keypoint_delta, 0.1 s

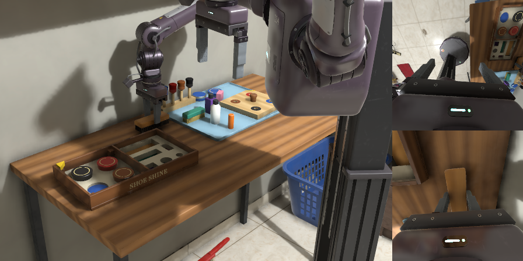R -142 688 1483, 0 100 0, -67 0 74, 41. L 50 315 941, 0 100 0, -56 0 83, 110. Base. Camera 734, 0 44 90, 100 -1 0

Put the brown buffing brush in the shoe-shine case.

R498468488494500507507500492 L501500499499500501499501501
